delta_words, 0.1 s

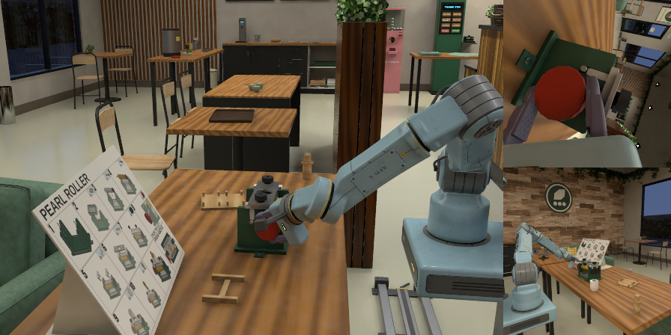R 22 448 1154, -65 43 62, -50 -86 8, 54. Base. Camera 547, 0 27 96, 100 0 0

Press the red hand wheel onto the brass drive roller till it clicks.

R near 1 tipaway 0 open 10 B500500500
